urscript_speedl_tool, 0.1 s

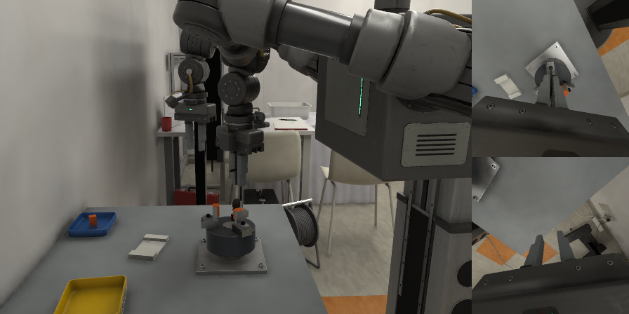R -113 255 1129, 0 100 0, -89 0 46, 26. L 8 281 892, 0 100 1, 67 0 -74, 4. Base. Camera 457, 0 25 97, 100 0 0

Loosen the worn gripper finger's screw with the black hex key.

speedl(in_tool([0.000, 0.000, 0.000, 0.00, 0.00, 0.00]), a=5) # right
rq_move(194) # right
speedl(in_tool([0.003, 0.012, 0.000, -0.01, 0.00, -2.17]), a=5) # left
rq_move(255) # left
set_base([0.000, 0.000, 0.00])
